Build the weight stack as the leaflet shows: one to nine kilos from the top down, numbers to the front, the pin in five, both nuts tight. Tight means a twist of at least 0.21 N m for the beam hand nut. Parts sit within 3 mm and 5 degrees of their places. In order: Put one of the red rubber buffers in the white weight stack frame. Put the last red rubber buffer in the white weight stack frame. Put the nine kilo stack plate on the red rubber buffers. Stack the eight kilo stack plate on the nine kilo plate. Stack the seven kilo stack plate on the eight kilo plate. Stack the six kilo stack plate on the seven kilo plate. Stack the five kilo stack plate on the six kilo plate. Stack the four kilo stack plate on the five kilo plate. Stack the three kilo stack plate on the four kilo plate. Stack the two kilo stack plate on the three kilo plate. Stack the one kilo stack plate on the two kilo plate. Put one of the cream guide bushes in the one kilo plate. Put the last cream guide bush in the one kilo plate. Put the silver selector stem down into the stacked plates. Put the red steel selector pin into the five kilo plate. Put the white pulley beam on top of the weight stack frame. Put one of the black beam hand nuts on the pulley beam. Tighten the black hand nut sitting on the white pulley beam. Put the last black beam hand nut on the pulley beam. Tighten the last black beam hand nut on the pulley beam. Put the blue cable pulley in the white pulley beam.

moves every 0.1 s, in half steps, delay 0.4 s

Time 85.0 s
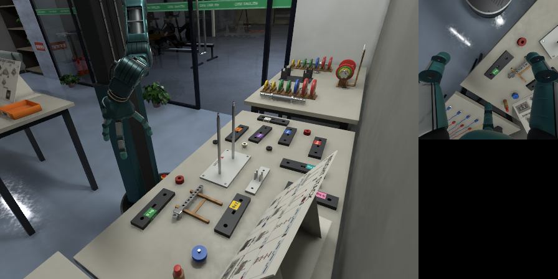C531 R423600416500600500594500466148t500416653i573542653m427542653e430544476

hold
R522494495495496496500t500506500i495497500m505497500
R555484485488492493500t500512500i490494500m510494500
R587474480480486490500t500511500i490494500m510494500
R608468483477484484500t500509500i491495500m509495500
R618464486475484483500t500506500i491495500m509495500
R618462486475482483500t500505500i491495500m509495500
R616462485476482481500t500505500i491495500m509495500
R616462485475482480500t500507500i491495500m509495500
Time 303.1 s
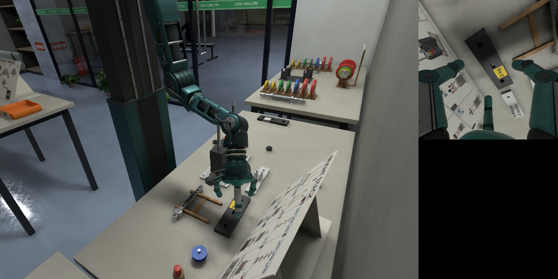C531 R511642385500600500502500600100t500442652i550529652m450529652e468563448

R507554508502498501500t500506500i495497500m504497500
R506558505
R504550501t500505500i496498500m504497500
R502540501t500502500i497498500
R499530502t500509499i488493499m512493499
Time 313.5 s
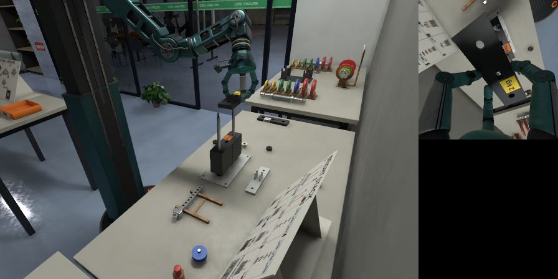C531 R521578447504600501505499600048t500478648i546527653m481511647e458540481

R499526502
R499530502
R496518502
hold
hold
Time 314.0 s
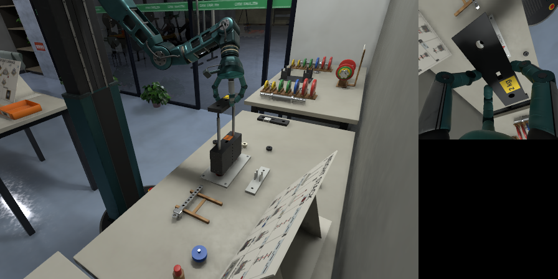C531 R513583451504600501505499600048t500478648i546527653m481511647e451546484

hold
R498494499
hold
R497496500
R497500500
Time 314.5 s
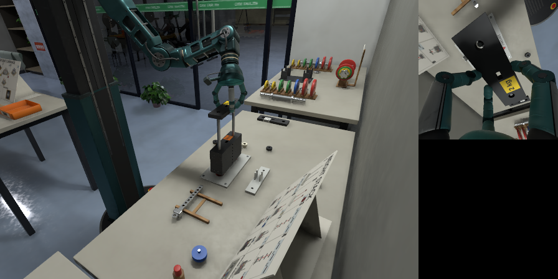C531 R513589451504600501505499600048t500478648i546527653m481511647e450547484

R496510502
R497518500
R499538502
R500562500
R499584502
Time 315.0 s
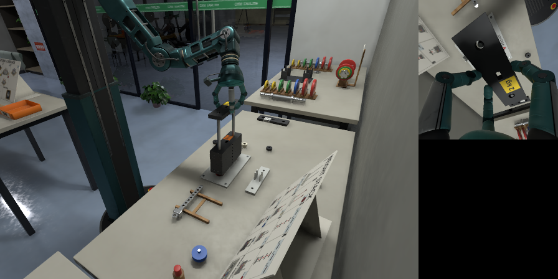C531 R513590451504600501505499600048t500478648i546527653m481511647e450548484

R497592500
R497586500
R500566500
R500544500
R500528500
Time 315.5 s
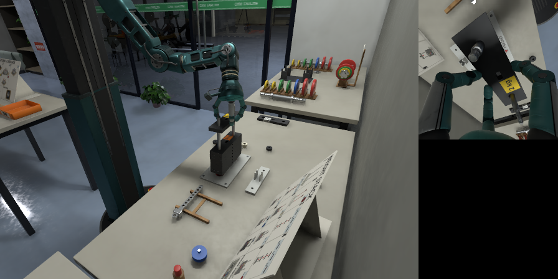C531 R513605451503600501506499600048t500478648i546527653m481511647e448549484

R497516500
R497502500
hold
hold
Rt500497499i475486495m499501498
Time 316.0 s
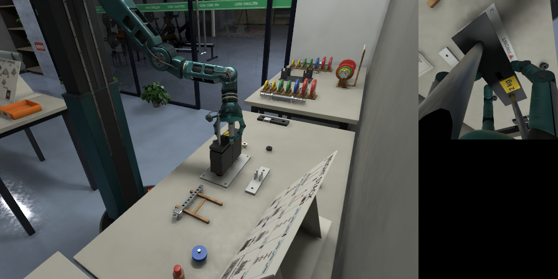C531 R513624451504600501505499600048t500478648i546527653m481511647e450547484

Rt500483501i516509499m492504498
Rt500484500i519511498
Rt500483499i519511497m492504497
R499508502498500499500t500494501i508505499m488507501
Rt500499503i497498501m491505504
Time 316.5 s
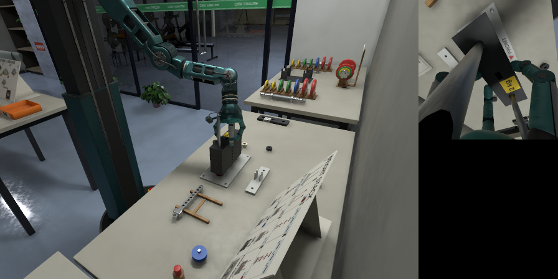C531 R513624451503600501506498600049t500477648i546527653m481511647e451547483

Rt500502504i493496502m498501504
Rm502499504
Rt500500502m501499504
Ri498499500m499501503
hold
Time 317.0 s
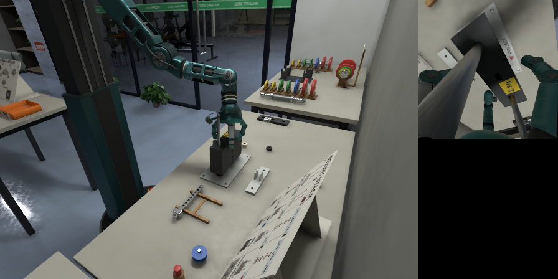C531 R513625451504600501505499600085t500459649i563536651m467519646e451547484

hold
R500472500t500491500i486492500m490506501
R499440502t500485500i491495500m486508501
R495412503t500484500i497498500m485509500
R491396505
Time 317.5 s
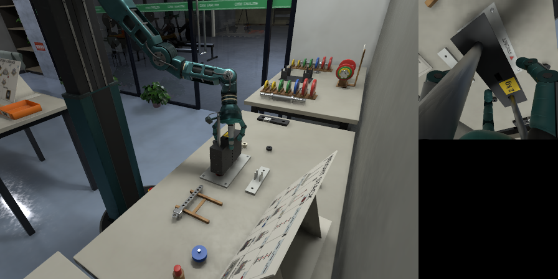C531 R513625451504600501505499600080t500460652i557533653m467519652e451547484

R492392504
R499398502
R500416500
R501440498
R500468500
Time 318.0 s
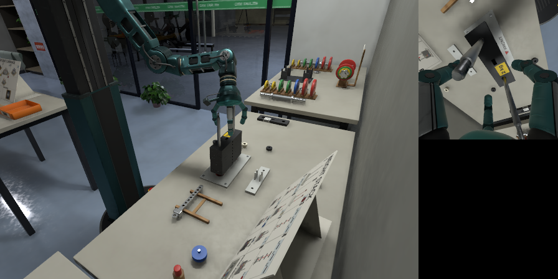C531 R512604452504600500506500600098t500443653i550529653m451528652e446550485

hold
hold
hold
B500500502
B502500507
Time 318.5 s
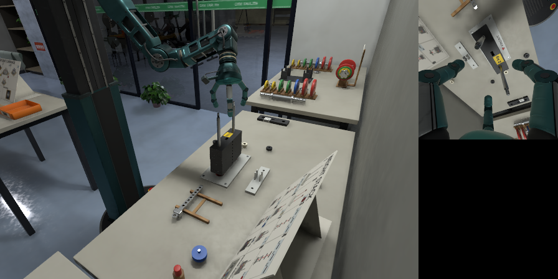C531 R512588452504600500505499600099t500442653i551529653m450529652e449548484

B504500516
B506500525
B508500533
R503500502 B510500541
B511501548
B513501554
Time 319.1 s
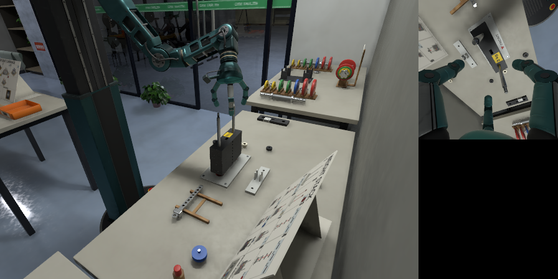C531 R513588454504600501503499600099t500442653i551529653m450529652e450548486

B514501560
B515501565
B517501570
R500500503 B518501574
B518501578
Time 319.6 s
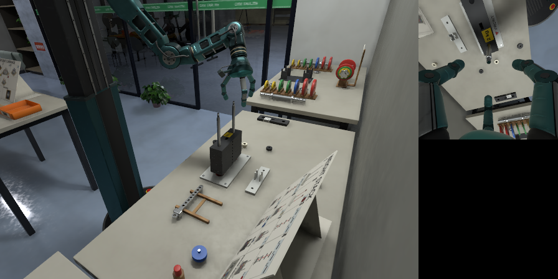C531 R525588475504600501487499599100t500442653i551529653m450529652e457548495

B519502580
B520502581
B520502581
B519502581
B519502579
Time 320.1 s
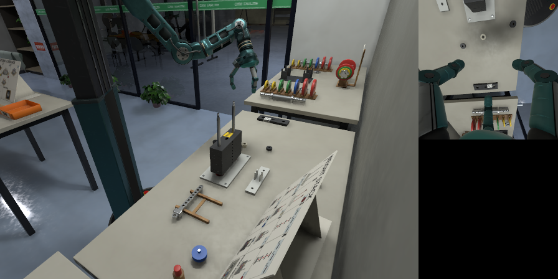C531 R537588512503600502461499592100t500442653i551529653m450529652e466548513

B518502577
B518502574
B517502571
B516501566
B514501561
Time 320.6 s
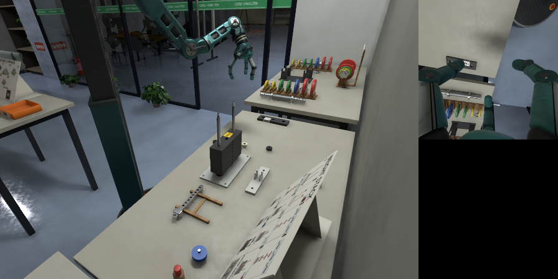C531 R537588557502600503434499575100t500442653i551529653m450529652e470548536

R500500497 B513501556
B512501550
B510501542
B508501535
R501500498 B506501527
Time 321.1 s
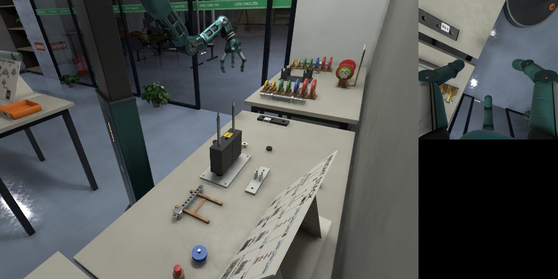C531 R527588593501600503417499556100t500442653i551529653m450529652e467548556

B504501519
B502501510
R500498497 B503501502
B511501491
R503500500 B523500477
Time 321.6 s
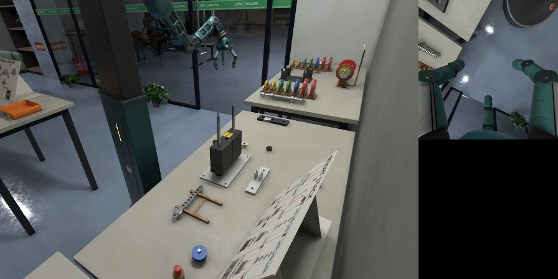C531 R517588612501600504409499542100t500442653i551529653m450529652e463548566

R508504503 B536499461
B547498450
B555497444
B560497439
R502500497 B562496437
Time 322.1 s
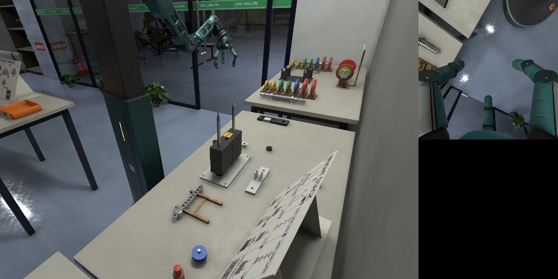C531 R520587615502600504410500543100t500442653i551529653m450529652e467548570

B561496437
B557496442
B551497450
B542497459
B531498470
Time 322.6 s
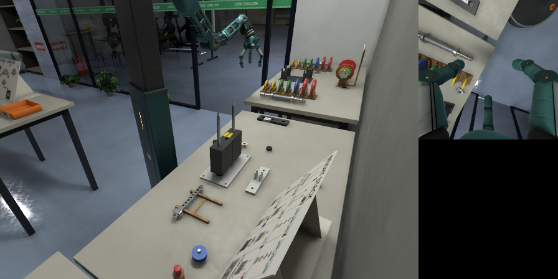C531 R562588613502600503420499560100t500442653i551529653m450529652e500548579

R493496499 B518498484
hold
R490494500
hold
hold
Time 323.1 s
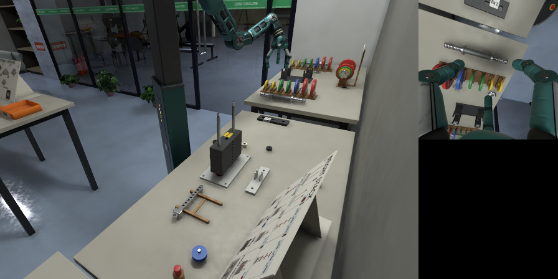C531 R598589604502600503431499573100t500442653i551529653m450529652e530548580

hold
hold
hold
hold
hold
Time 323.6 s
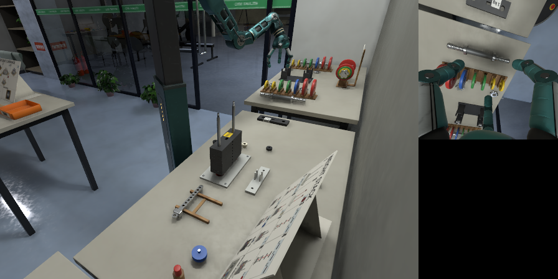C531 R598587603503600503432499573100t500442653i551529653m450529652e531548581

hold
R497520472503482505500 B500500500
R489538440506464512500
R476538417510450513500
R466530407514442511500
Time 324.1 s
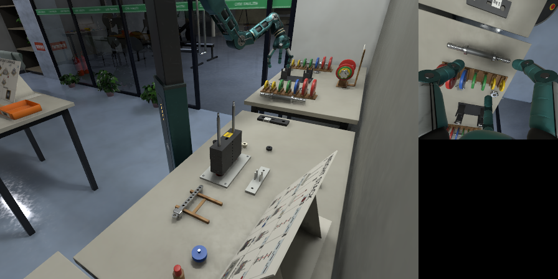C531 R598588603502600503432499573100t500442653i551529653m450529652e531548581

R464534410517440508500
R471546424515440507500
R485574442513446503500
R495602458510458497500
R499618472497476488500
